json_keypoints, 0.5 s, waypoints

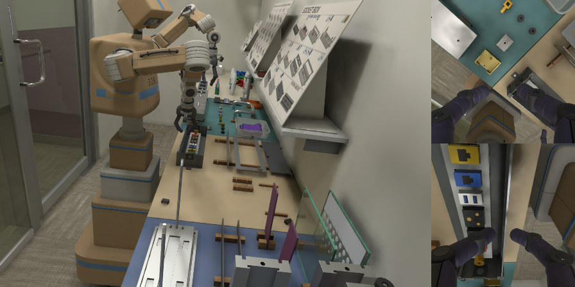R 268 -55 98, -3 31 -95, -100 0 3, 16, tips 0 -17 146, 0 16 146. L 350 236 281, 0 0 -100, 70 -71 0, 32, tips 0 24 146, 0 -24 147. Base. Camera 375 -1366 627, 3 91 -40, 99 2 12
{"right": {"points": [272.0, -92.3, 212.1, 286.1, -55.0, 97.5, 250.0, -55.0, 98.7], "thumb": [0.0, -16.8, 145.6], "index": [0.0, 15.9, 146.3]}, "left": {"points": [350.5, 236.0, 401.0, 368.4, 217.4, 280.9, 332.0, 254.2, 281.0], "thumb": [0.0, 24.3, 145.8], "index": [0.0, -24.0, 146.6]}, "base": [0.0, 0.0, 0.000]}

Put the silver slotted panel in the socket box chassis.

{"right": {"points": [348.0, -94.9, 237.1, 361.8, -57.3, 122.4, 324.3, -57.3, 124.0], "thumb": [0.0, -17.4, 145.6], "index": [0.0, 16.8, 146.3]}, "left": {"points": [350.5, 235.9, 401.0, 368.5, 217.2, 281.0, 331.9, 254.3, 281.0], "thumb": [0.0, 24.6, 145.8], "index": [0.0, -24.3, 146.6]}, "base": [0.0, 0.2, 0.000]}
